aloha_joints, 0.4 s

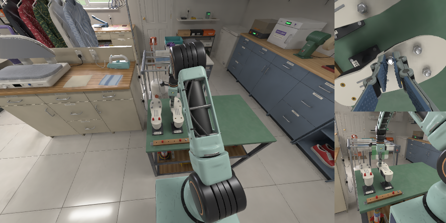R joints -9 48 -11 80 10 53 98, 616 30 174, 0 1 -100, 98 -20 0, 13. Torso joints 426. Base. Camera -2 128 781, 67 -6 -74, -9 -100 0
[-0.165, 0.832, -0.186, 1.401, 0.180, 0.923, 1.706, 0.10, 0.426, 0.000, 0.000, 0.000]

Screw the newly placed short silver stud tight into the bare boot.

[-0.291, 0.864, -0.390, 1.396, 0.366, 0.956, 2.474, 0.00, 0.427, 0.000, 0.000, 0.000]
